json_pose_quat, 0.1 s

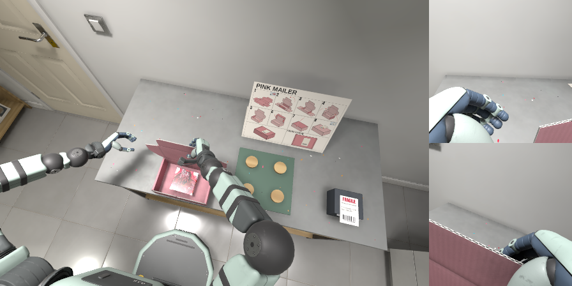R 566 -43 1056, 0 57 -82, 100 0 -1, 32, tips 13 15 104, 17 59 105, 3 59 105, -11 60 102. L 547 209 1010, 18 -78 -60, -96 -27 7, 37, tips 12 -14 105, 17 -63 105, 4 -64 105, -11 -64 102. Base. Camera 301 -204 1819, 38 10 -92, 24 -97 0
{"right": {"position": [0.566, -0.043, 1.056], "rotation": [0.214, -0.676, -0.674, -0.210], "gripper": 0.032, "thumb": [0.013, 0.015, 0.104], "index": [0.017, 0.059, 0.105], "middle": [0.003, 0.059, 0.105], "ring": [-0.011, 0.060, 0.102]}, "left": {"position": [0.547, 0.209, 1.010], "rotation": [0.296, 0.724, -0.525, 0.337], "gripper": 0.037, "thumb": [0.012, -0.014, 0.105], "index": [0.017, -0.063, 0.105], "middle": [0.004, -0.064, 0.105], "ring": [-0.011, -0.064, 0.102]}, "base": [0.000, 0.000, 0.000]}

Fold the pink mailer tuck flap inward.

{"right": {"gripper": 0.026, "thumb": [0.013, 0.021, 0.103], "index": [0.017, 0.056, 0.105], "middle": [0.003, 0.058, 0.105]}, "left": {"position": [0.560, 0.204, 1.017], "rotation": [0.307, 0.750, -0.471, 0.348], "thumb": [0.013, -0.015, 0.105], "middle": [0.003, -0.063, 0.105], "ring": [-0.011, -0.065, 0.102]}}
